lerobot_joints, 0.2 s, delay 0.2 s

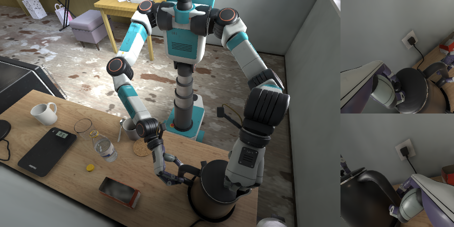R joints 72 7 -88 60 -138 9 -75, 677 205 903, 2 91 -41, 100 -2 0, 22, tips 16 29 122, 21 64 123, 4 68 123, -12 64 120, -28 66 108. L joints 69 41 -32 77 48 -86 13, 677 339 1036, 0 1 -100, -100 2 0, 8, tips 15 -30 122, 15 -69 123, 6 -36 87, -9 -31 78, -18 -32 70. Torso joints 371. Camera 857 255 1501, -57 -25 -78, -36 93 -4
{"right_j1.pos": 72.4, "right_j2.pos": 7.0, "right_j3.pos": -87.6, "right_j4.pos": 59.5, "right_j5.pos": -138.3, "right_j6.pos": 9.0, "right_j7.pos": -74.5, "right_grip.pos": 23, "right_thumb_x.pos": 15.6, "right_thumb_y.pos": 29.4, "right_thumb_z.pos": 121.8, "right_index_x.pos": 21.1, "right_index_y.pos": 64.2, "right_index_z.pos": 123.0, "right_middle_x.pos": 3.6, "right_middle_y.pos": 68.2, "right_middle_z.pos": 123.1, "right_ring_x.pos": -12.4, "right_ring_y.pos": 64.0, "right_ring_z.pos": 119.7, "right_little_x.pos": -27.7, "right_little_y.pos": 66.0, "right_little_z.pos": 107.8, "left_j1.pos": 69.0, "left_j2.pos": 40.7, "left_j3.pos": -31.5, "left_j4.pos": 76.8, "left_j5.pos": 47.6, "left_j6.pos": -86.4, "left_j7.pos": 12.6, "left_grip.pos": 8, "left_thumb_x.pos": 15.3, "left_thumb_y.pos": -29.7, "left_thumb_z.pos": 122.1, "left_index_x.pos": 15.5, "left_index_y.pos": -68.7, "left_index_z.pos": 123.0, "left_middle_x.pos": 5.8, "left_middle_y.pos": -36.4, "left_middle_z.pos": 86.8, "left_ring_x.pos": -8.5, "left_ring_y.pos": -31.2, "left_ring_z.pos": 77.7, "left_little_x.pos": -18.2, "left_little_y.pos": -32.5, "left_little_z.pos": 70.1, "t1.pos": 370.6}

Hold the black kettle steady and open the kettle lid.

{"right_j1.pos": 72.5, "right_j2.pos": 6.9, "right_j3.pos": -87.6, "right_j4.pos": 59.5, "right_j5.pos": -138.2, "right_j6.pos": 9.0, "right_j7.pos": -74.5, "right_grip.pos": 22, "right_thumb_x.pos": 15.0, "right_thumb_y.pos": 31.2, "right_thumb_z.pos": 121.0, "right_index_x.pos": 21.1, "right_index_y.pos": 67.7, "right_index_z.pos": 122.5, "right_middle_x.pos": 3.3, "right_middle_y.pos": 68.4, "right_middle_z.pos": 123.2, "right_ring_x.pos": -12.4, "right_ring_y.pos": 63.8, "right_ring_z.pos": 119.6, "right_little_x.pos": -27.8, "right_little_y.pos": 59.6, "right_little_z.pos": 107.9, "left_j1.pos": 69.0, "left_j2.pos": 40.6, "left_j3.pos": -31.5, "left_j4.pos": 76.5, "left_j5.pos": 47.6, "left_j6.pos": -86.2, "left_j7.pos": 12.5, "left_grip.pos": 1, "left_thumb_x.pos": 15.4, "left_thumb_y.pos": -37.3, "left_thumb_z.pos": 122.2, "left_index_x.pos": 15.6, "left_index_y.pos": -67.6, "left_index_z.pos": 123.0, "left_middle_x.pos": 5.8, "left_middle_y.pos": -36.4, "left_middle_z.pos": 86.8, "left_ring_x.pos": -8.6, "left_ring_y.pos": -31.1, "left_ring_z.pos": 77.2, "left_little_x.pos": -17.6, "left_little_y.pos": -32.8, "left_little_z.pos": 70.4, "t1.pos": 370.6}
